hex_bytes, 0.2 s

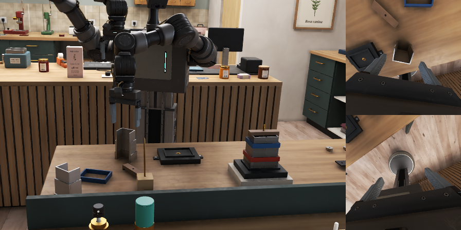R -232 256 1688, 0 100 0, -99 0 13, 110. L -160 447 1377, 0 100 0, -92 0 39, 88. Base. Camera 596, 1 29 96, 100 -4 0

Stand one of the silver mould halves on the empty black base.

8008008008008008000007F57F988B800800800333800800800
